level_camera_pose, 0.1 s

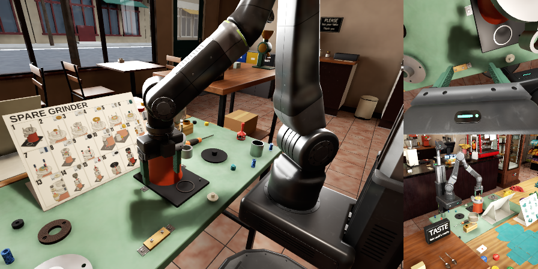R -91 365 500, 0 100 0, 78 0 63, 84. Base. Camera 515, 2 43 90, 100 -5 0
R477591375500600500578500563084 B500500500

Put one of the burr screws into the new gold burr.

R478601364500600500580500560083
